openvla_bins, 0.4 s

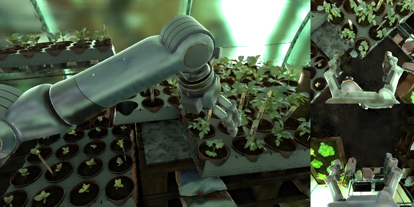R 124 338 -83, 4 89 45, -14 -44 89, 104. L 130 40 454, 36 57 74, 78 24 -57, 104. Camera 1268, -4 -89 -45

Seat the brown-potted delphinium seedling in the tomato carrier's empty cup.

done
